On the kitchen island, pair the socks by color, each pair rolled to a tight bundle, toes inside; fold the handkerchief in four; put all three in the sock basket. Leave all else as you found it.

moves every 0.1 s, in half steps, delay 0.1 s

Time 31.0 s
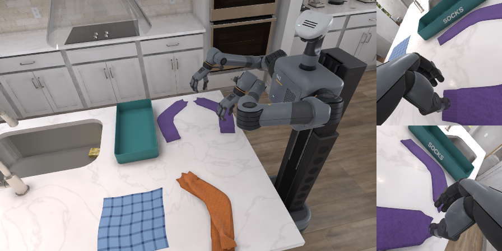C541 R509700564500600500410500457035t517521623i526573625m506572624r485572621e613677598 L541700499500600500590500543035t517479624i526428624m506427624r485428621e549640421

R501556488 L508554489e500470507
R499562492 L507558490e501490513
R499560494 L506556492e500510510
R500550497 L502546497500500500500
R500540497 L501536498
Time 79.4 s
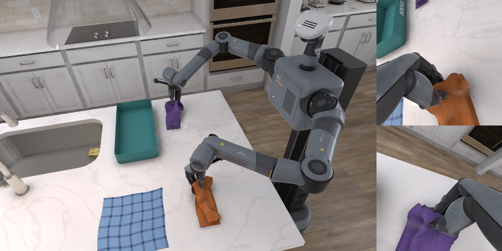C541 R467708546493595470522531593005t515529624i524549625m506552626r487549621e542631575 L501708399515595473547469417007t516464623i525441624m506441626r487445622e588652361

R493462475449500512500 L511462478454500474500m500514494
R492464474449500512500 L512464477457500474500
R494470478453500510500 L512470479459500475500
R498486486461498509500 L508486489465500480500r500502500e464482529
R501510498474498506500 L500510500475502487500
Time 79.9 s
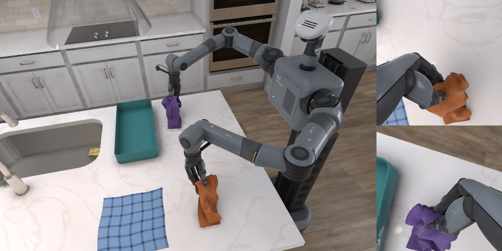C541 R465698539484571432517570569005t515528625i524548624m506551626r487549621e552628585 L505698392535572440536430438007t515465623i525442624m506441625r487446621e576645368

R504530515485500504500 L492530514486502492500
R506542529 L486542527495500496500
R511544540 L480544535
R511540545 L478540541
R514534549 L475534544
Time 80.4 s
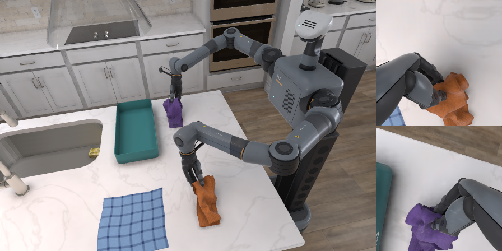C541 R467707545482564425515577562005t515528625i524548624m506551626r487549621e556631588 L501707398538564433532423444007t515465623i525442623m506441625r487447622e569648376

R512530548 L477530542
R511528545 L478528541
R511526543 L480526538
R509520536e505498504 L483520530
R507512525 L489514522
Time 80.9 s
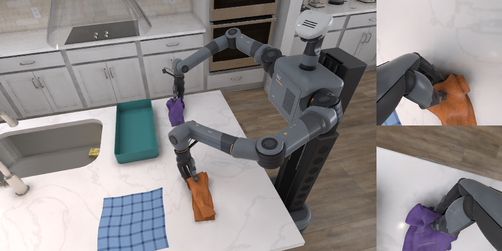C541 R470715557482564425515577562005t515528625i524548624m506551626r487549621e559632591 L495714409538564433532423444007t515465623i525442623m506441625r487447622e561652386

R503506512 L492508514m500514494
R504504505
hold
hold
hold
L502502501
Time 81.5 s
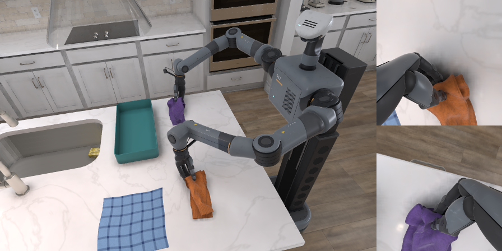C541 R470716560482564425515577563005t515528625i524548624m506551626r487549621e560632591 L494716411538564433532423444007t515465623i525442623m506442626r487447622e560653390

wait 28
Rt506536486i499485493m500490495r500502500 Lt505472487i499512495m500510495r500499500
R500498500t503517495i501507501m500507499r499512501 L500498500t503492497i500497500m500496499r499491500
R500494500t502491500i503527502m500523500r497528501 L500494500t502516500i502481501m500480500r498474500
R499490502501500498500t502479500i503529501m500532500r497530500 L499490502502500501500t501525500i502478501m500475500r497472499
R500488503503500500500t501474499i502524498m500525497r498519499 L498488503503500502500t501527500i502478500m500478499r498481499
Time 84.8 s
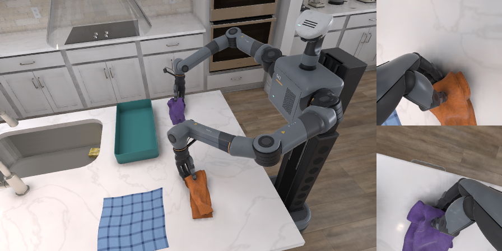C541 R470715560482564425515577563022t516528624i525565626m506567626r486569623e560632592 L494715411538564433532424444023t517472623i526430624m506434624r485429622e560653389

R499486504506500499500t500486499i501514498m500512498r499509498 L496488505504500501500t500516500i501490500m500481499
R501484506507500497500t500496499i501506499m500505499r500504499 L496486505506500502500t500505500m500484499
R499480504510500497500t500501500m500501500 L498482503509500504500t500499500m500488499
R500472500518500496500m500499500 L498474499517500510500m500493500
R502464497530498492500 L501464498527500514500i500501500m500503501
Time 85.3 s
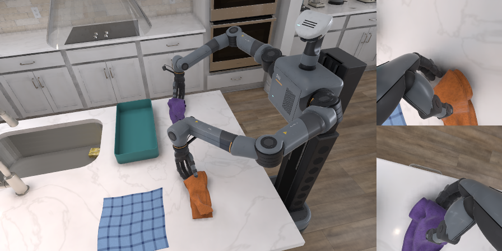C541 R470711562484570430516571568059t517509623i527584625m506585624r484584621e560630592 L493711413535570438535429439062t517491623i527416625m506409623r484416621e561652387

R501460488541496491500 L506460492536502519500m500507501
R497462483549494491500 L506464485544506522500m500507501e554492433
R497476473549488494500 L510478475545514520500
R497492466548482495500 L514490468543520519500
R498502462548476495500e457502461 L516502465544524517500
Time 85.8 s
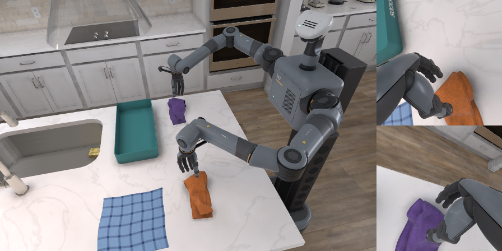C541 R471703559493593463514537592058t517510623i527584625m506584624r484584621e554628587 L494703410517593466539462416058t517490623i527417625m506416624r484416621e573651372

R498510462545474496500 L517510463544528515500
R497518463540478497500 L516518467538526513500
R498530472531482498500 L513526472529520511500
R500542483518488499500 L507538483518514506500
R502548494508494499500 L503546492509506501500
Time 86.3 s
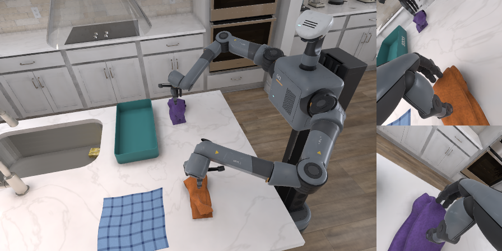C541 R470708550500600498495502600058t517510623i527584625m506584624r484584621e544631576 L498708402500600497521497402058t517490623i527417625m506416624r484416621e586656363

R500544500 L503542500
R499536502 L502534501
R500524500 L501524498
R503514500 L501516498500502500500
R501508498 L501514498
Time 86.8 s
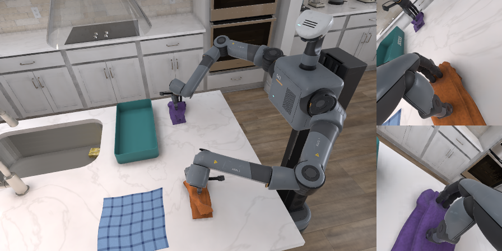C541 R471717551501600500493500600058t517510623i527584625m506584624r484584621e541636574 L498716402499600500519501402057t517490623i527417625m506416624r484416621e586661364

R498506499i500499500 L500512500498500499500
Rm500500501
L501512498
hold
Li500499500m500499501
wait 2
Li500499501
Lm500500501
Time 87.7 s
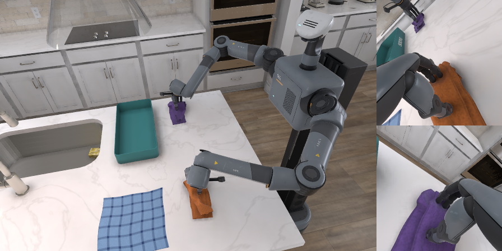C541 R471717551500600500493500600057t517510623i527584625m506583625r484584621e541636574 L498716402498600501519502402058t517490623i527416625m506416624r484416621e586661364

Rt500505500i500495500m500495500r500496500 Lt500495500i500505500m500504501r500504500
Rr500495500 Lt500494500m500505500r500505500
Rt500505500i500495500m500495500r500495500 Lm500505500r500505500
Rt500504500i500495500m500495500r500495500 Lt500496500i500505500m500505500r500505500
Rt500504500i500495500m500495500r500495500 Lt500496500r500505500
Rt500504500i500495500m500495500r500495500 Li500505500m500504500r500505500
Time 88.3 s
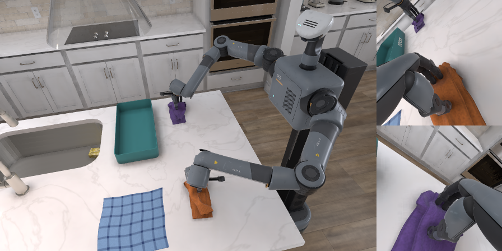C541 R471718551500600500494500600046t517516623i526578625m506577625r485577621e541636574 L498716403498600501519502402047t517484623i527421625m506421624r485423621e586661364

Rt500504500i500495500m500495500r500495500 Lt500497500i500505500m500504500r500505500
Rt500504500i500495500m500495500r500495500 Lt499496500m500504501r500505500
Rt500504500i500495500m500495500r500495500 Li500505500m500504501r500505500
Rt500504500i500495500m500495500r500495500 Lt500496500m500504501r500505500
Rt500504500i499495500m500495500r500495500 Lt500496500i500505500m500504500r500506500
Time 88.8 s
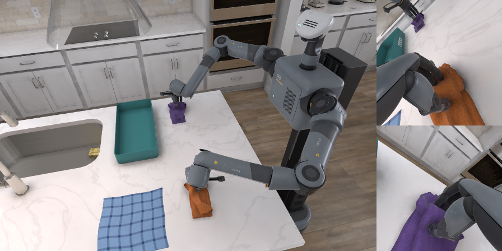C541 R471718551500600500493500600034t517520624i526572625m506570624r485569621e541636574 L498716403499600501519502402038t516480623i526425625m506427624r485430621e586661364

Rt500505500i499494500m500495500r500495500 Lt500496500i500505500m500505500r501506500
Rt500505500i499494500m500495500r500495500 Lt500496500i500505500r501506500
Rt500505500i499494500m500495500r500495500 Lt500496500i500505500m500504501r501506500
Rt500506500i499493500m500495500r500495500 Lt500495500i500505500m500504501r501506500
Rt500506499i499493499m500495500r500494500 Lt500495500i499505500m500504501r501506499
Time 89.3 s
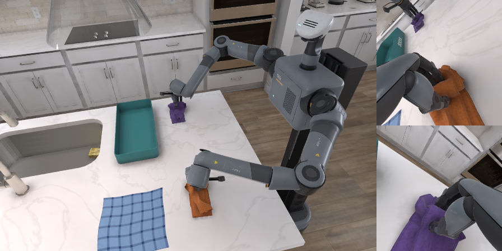C541 R471717551500600500493500600023t517525624i525566625m506564625r486562621e541636574 L498716403499600501519501402028t517475624i526429625m506433624r486439622e586661364

Rt500507499i499492499m500495500r501494500 Lt500495500i499506500m500505500r501507499
Rt500507499i499492499m500495500r501494500 Lt500494500i499506500m500505500r501506500
Rt500502500m500494500r501494499 Lt500494500i499507500m500505500r500505500
Ri500497499m500494499r501494499 Lt500493499i499508499m500505500r501506500
Rm500493499r501494499 Lt500497499i500503499m500505500r501506499
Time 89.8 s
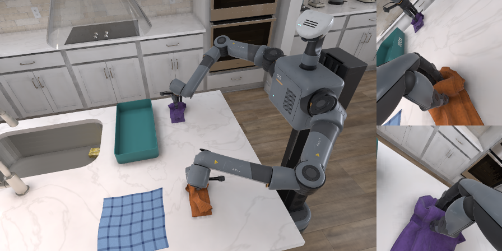C541 R471717551500600500493500600016t516526624i525559626m506558625r487554621e541636574 L498716403499600501519501402019t516472625i525435626m506438625r487447622e586661364

Rm500494499r500495500 Lm500506500
Rt501508498i500497499m500498499r500499500 Lt501492498i500505498m500501499r500496499
Rt502522494i499490496m500495497 Lt502478494i499513497m500504498
Rt503533488i499483493m500492495 Lt504467488i498519494m500507496
Rt504537485i498481492m500489495 Lt505465485i498520493m500510496
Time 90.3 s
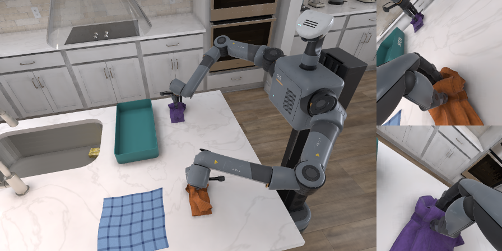C541 R471717551500600500493500600011t517529624i524557624m506555625r487551621e541636574 L498716402499600501519501402012t516468623i525439624m506440624r487446621e586661364

hold
Lt505468485
Rt505535485i499482492m500488495r500497499 L501512498t505467485i499518493m500511496r500501500
hold
Rt505536485i498481492r500496499 Lr500502500
Rm500488494 Li498519492m500512495
Rm500487494 Lt506467485
Rt505537484i498481491r500496499
hold
Rm500487494
Rr501493496
hold
Ri498480491
R498502499r500495498 L501508498
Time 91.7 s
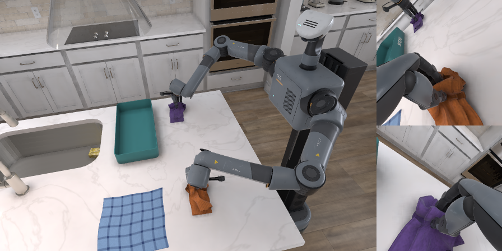C541 R471717551500600500493500600008t516530624i524555624m506554625r487549621e541636574 L498716402499600501519501402009t515466623i525441624m506440625r487446621e586661364

R498496499497500500500m500487494 L501502498497500498500
R500486497490500500500 L500492497491500496500
R500474497481500499500 L500480497479500495500r500502500
R500466497468500496500t505538484e522470524 L501470496468500494500
R501462496456500495500e531472532 L502464494457500491500
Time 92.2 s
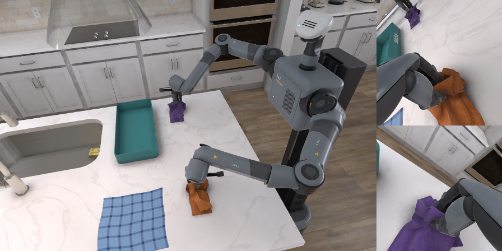C541 R470713549501600490493510599008t516529624i524554625m506553625r487548621e543634576 L498713401501600490519490402008t515466623i524442624m506441624r487446622e586659364

R501460491451500496500e536480536 L503460490451500489500
R502462487448500497500t506539483m500488494e532484531 L502460487448500490500
R501462478448500497500 L504462481448500490500
R502460474448500497500 L505462476450500491500
R502466474452500498500 L505468476453500490500
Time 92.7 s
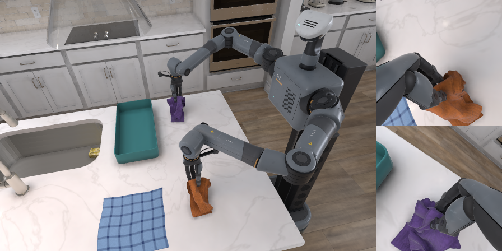C541 R471702544504584446495554584007t516529624i524553624m506552624r487547621e552629584 L499702396510584447516446417007t515466623i524443624m506442624r487447622e578650367

R501478481457500498500 L504478481457500491500
R501502496467500498500 L502500494468500494500t506466484
R499522509480500498500 L499524509481502496500
R498538523491500499500 L495538524491502499500
R497544535 L493544534
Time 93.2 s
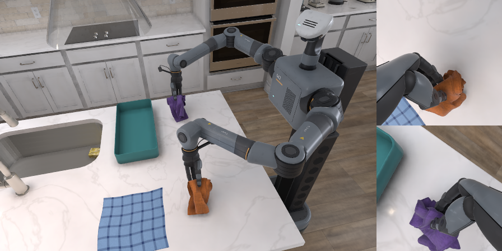C541 R471701541505564424496576564007t516529624i524552624m506552624r487547620e555629588 L500701393514565425512424436007t515466623i524443624m506442624r487447622e572647373

R500542544 L493542544e481514523
R498536550 L492538549
R498532550 L491532550
R499530549e502506501 L492528549
R498526543e498504499 L493526544
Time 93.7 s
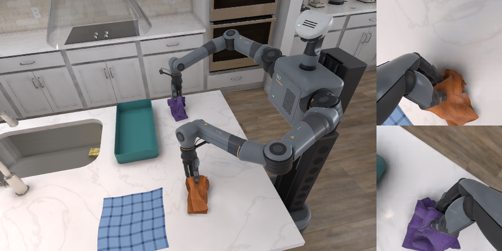C541 R470711554505564424496577564007t516529624i524552624m506552624r487547620e556633589 L497711405514564425512423437007t515466623i524443624m506442624r487447622e566652379

R497522538 L493522537
R499516529 L494516528
R500510520 L496510519
R500506510 L500506510
hold
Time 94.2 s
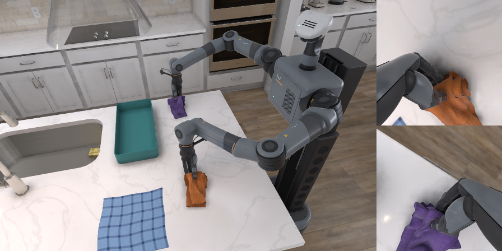C541 R470716562505564424496577564007t516528624i524552624m506552624r487547620e555635589 L496716413514564425512423437007t515466623i524443624m506442624r487447622e562655386

hold
hold
hold
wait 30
R500498500t505539484m500489495 Lt506467485m500510496
Rt503527491i499493497m500499499r499506501 L500500500t504479492i499507497m500502499r499493501
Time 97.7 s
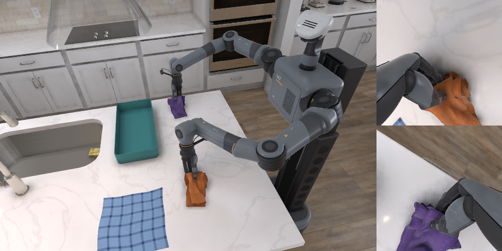C541 R470716562505564424496577564007t516528624i524552624m506552624r487547620e555635588 L496716413514564425512423437007t515466623i524443624m506442624r487447622e562655386

R500494500t501502499i501515501m500512500r498521502 L500496500t502504499i501488501m500486501r498482501
R499492502t501484499i502525501m500529500r497530501 L499492502t502522500i502480501m500478500r497472500
R500488503502500501500t501478499i503528499m500526499r497530499 L499488502503500500500t501526500i502475500m500481500r498481499
R499486504504500501500t501479499i502520499m500519499r498517499 L499488504504500501500t501523500m500483500
R499484504507500500500t500492500i501509500m500507500 L499486504506500502500t500509500i501492500m500482500r499495499
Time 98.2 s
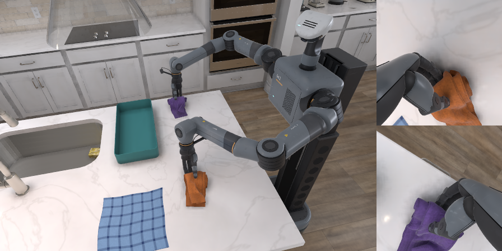C541 R470714562505565424496576565043t517517624i526576625m506577625r485577622e556634589 L496714414514565425512424436041t517483624i526424625m506427624r485422622e562654385

R499482504510500500500t500499500i500501500 L498482506509500501500t500501500m500485499
R500474503516500502500 L500474503516500502500m500491500
R500466500526500502500i500499500 L501468498526500504500i500501500m500503501
R503462492536498501500 L503464492537500507500m500507501
R503460485546498501500 L502462487546500509500
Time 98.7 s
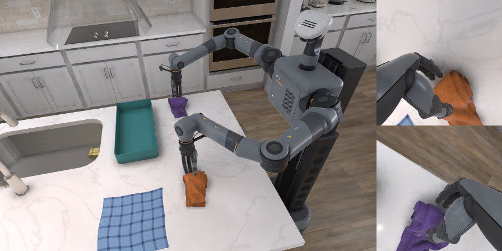C541 R470709564504575434496566575058t517510623i527583624m506584625r484583621e557631589 L495708415512575435514434427062t517491623i527416625m506410624r484417621e565653381

R502472477551498505500 L504472478550504506500m500503500
R504488468551496505500 L505486469550510506500
R504502461551494505500e467500471 L507500463550514506500e548510461
R505510459549494504500 L508510459548514505500
R504520464542494503500 L505520462542512503500
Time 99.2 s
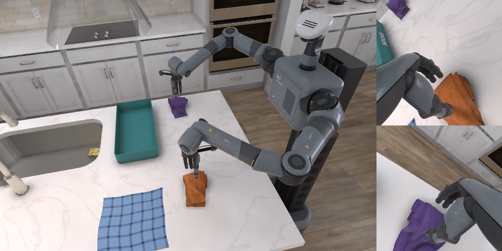C541 R471703559502597474491526596058t517510623i527584625m506584625r484583621e552629585 L496703410503596474511474404058t517491623i527417625m506416625r484417621e577654369

R504530471532496504500 L505530469533510502500
R503540482520498502500 L505538484520508502500
R502548494 L503544492509504501500
R500544500 L503540500503502500500
R502534501500498500500 L500532500
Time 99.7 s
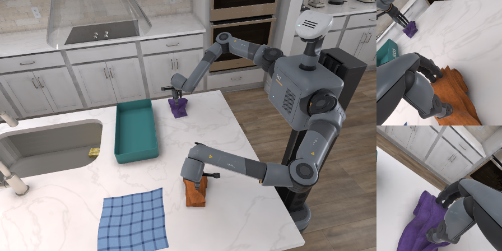C541 R471712553500600500487500599058t517510623i527584625m506584625r484583621e545634578 L497712404499600500503500400058t517491623i527417625m506416625r484417621e582661367

R500522500 L500524500
R500516500500500500500m500499500 L501516498
R500508500 L501510498
Lr500499500
Rr500500499
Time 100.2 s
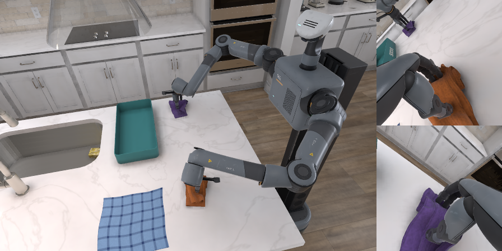C541 R471717553500600501487499599057t517510623i527584625m506583624r484583621e544636577 L497716405499600501503501400058t517491623i527417625m506416624r484417621e582663368

hold
hold
Rr500501500 Lm500500501
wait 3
Rm500501500
hold
hold
Rt500504500i500496500m500496500r500496500 Lt500495500i500504500m500504500r500504500
Rt500506500i500495500r500495500 Lt500494500i500505500m500505500r500505500
Ri500495500m500495500r500495500 Lm500505500r500505500
Rt500504500i500495500m500496501r500495500 Lt500496500i500505500m500505500r500505500
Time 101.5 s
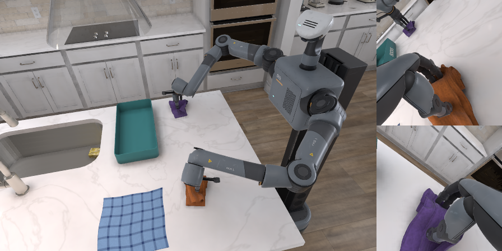C541 R471717553500600501487499599052t517513623i527581625m506581624r484581621e544636577 L497716405499600501502501400052t517487623i527419625m506419624r484419621e582663368

Rt500504500i500495500m500496501r500495500 Lt500496500i500505500m500505500r500505500
Ri500495500m500496500r500495500 Li500505500m500505500r500505500
Rt500504500i500495500m500495500r500495500 Lt500496500i500505500m500505500r500505500
Rt500504500i500495500m500495500r500495500 Lt500496500i500505500m500505500r500505500
Rt500504500i500495500r500496500 Li500505500m500504500r500505500
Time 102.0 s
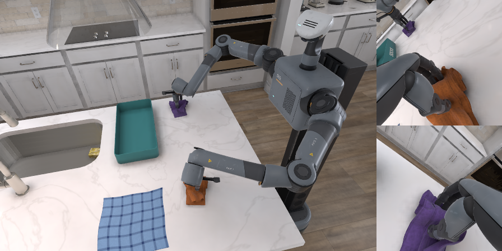C541 R472717554500600501487499599041t517518624i526575625m506575624r485574621e544636577 L497716405499600501502501400041t517482623i526424625m506425624r485426621e582663368

Rt500504500i500495500m500496501r500496500 Lt500496500i500505500m500504500r500505500
Rt500504500i499495500m500496501r500496500 Lt500496500i500505500m500504501r500505500
Rt500505500i499494500m500496500r500496500 Lt500496500i500505500m500504501r500505500
Rt500505500i499494500m500495500r500495500 Lt499495500i499505500m500504500r500506500
Rt500505500i499493500m500495500r500495500 Lt499495500i499506500m500505500r501506500
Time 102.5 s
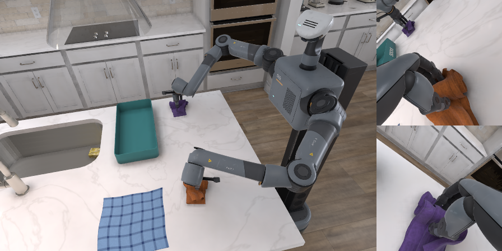C541 R472717554500600501487499599030t517522624i525568625m506569625r486568621e544636577 L497716405499600501502501400032t517478624i526429625m506431625r486434621e582663368

Rt500506499i499493499m500495500r500495500 Lt500494500i499506500m500505500r501506500
Rt500506500i499492499m500495500r500495500 Lt500494499i499507499m500505500r501506500
Rt500506500i499492499m500495500r500495500 Lt500493499i499507499m500505500r501506499
Rt500501500m500495500r500495500 Lt500498500i499507500m500505500r501507499
Ri499493499m500495500r500495500 Li500501500m500505500r501506499
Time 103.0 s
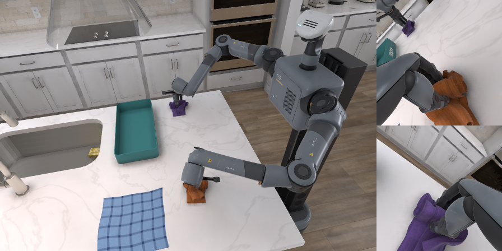C541 R471717554500600500487500599020t517525624i525561625m506563625r486561621e544636577 L497716405499600501502501400023t517475624i525435625m506437625r486442622e582663368

Ri499492499m500494500r501494500 Lm500506499r501506500
Rm500494500r501494500 Lt500497499m500506500r501506500
Ri499492499m500494499r501494499 Lt500493498i500503499m500501499r500501500
Ri499492499m500493499r501493499 Lt501480495i499510497m500504498r500497499
Ri499492498r501494499 Lt502468490i499517495m500507496
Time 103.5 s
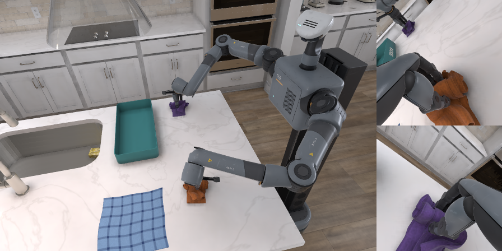C541 R471717554500600500487500599019t516521625i524556626m506557625r487554621e544636577 L497716405499600501502501400022t518477624i525436625m506441625r487448622e582663368

Rt501511498i500494498m500498499 Lt503464486i498520493m500510496
R500506497t502525494i499489495m500495497
Rt503538488i499483492m500492495 Lm500511496r500502500
Rt505542484i498480490m500490495 Lt504468486i498519492
Lt504467486m500512495r500503499
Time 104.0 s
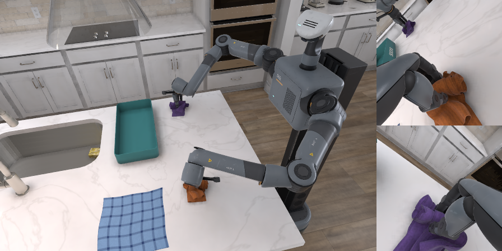C541 R471717553500600500487500599012t516523624i524549625m506554624r487550621e544636577 L497716405499600500502501400014t517469623i525439625m506440625r487443622e582663368

Rt505539485r500494497 Li498520492r500503499
Rt505539485m500489495 Lr500503499
Ri498478489
Rt505540484i498477489
Rm500489495
hold
Rm500488495
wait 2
Rm500488494
Rt505541484
hold
L500508497
R498502499 L500504497
R500494497497500498500 L500498497496500499500
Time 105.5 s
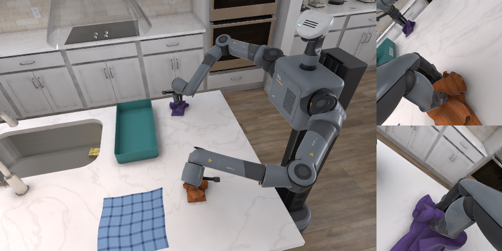C541 R471717553500600500487500599010t516525624i524551625m506553625r487549621e544636577 L498716405499600500502500400013t517469623i525439625m506440625r487444622e582663368

R501484496490500497500 L498486496488500499500r500503499
R501474496480500498500 L499474494477500498500
R500466493466500495500e524472522 L501466496464500499500m500512495
R503462490458500494500 L502460494453500500500
R504460481450500494500 L501458488447500498500m500512495
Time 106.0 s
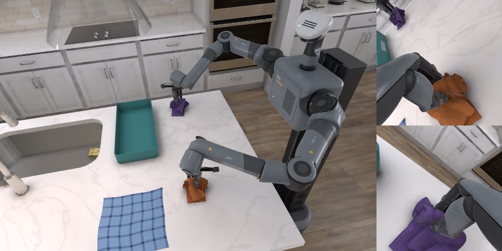C541 R472711551503598481487519597010t516525624i524551625m506553625r487548621e547633581 L497710403500598480502480402013t517469623i525439624m506441625r487444622e581659367

R506460472448500494500r500496498 L500458483445500497500e475458511
R504460461448500494500 L499460477444500499500m500512495r500503499e473458513
R505464456450500494500 L502462470447500498500t504466485
R506470458453498493500t505542483m500489495 L511466464452500498500i498519492r500503499
R505478466458498494500 L524472460461500499500
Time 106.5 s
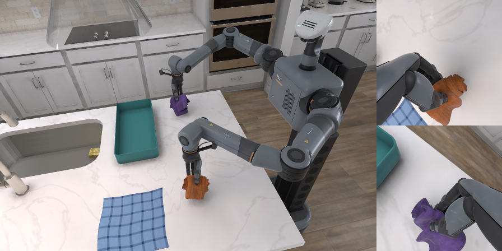C541 R473700540508579439490562578010t516524624i524550625m506551624r487548620e554628586 L498699395502576435502435424012t516470623i525440624m506442625r487445622e575649370

R502502484469500495500 L545482451476500500500
R500524503481500499500 L562492441488500499500t505465485
R500538520491500499500 L573496437496500499500
R497542535 L576498436r500503499
R494542545 L577500438m500512495
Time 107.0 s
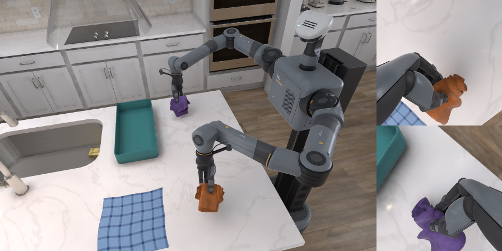C541 R473704539511564424492577564009t516524625i524549625m506551624r487547620e555631588 L513695380501565424502424435012t516470623i525441624m506442624r487445622e585644362

R494538550 L577500438
R494532550 L576500439
R495528548 L577500438i498519493
R495524544 L579498436
R496522539e497502498 L577500438
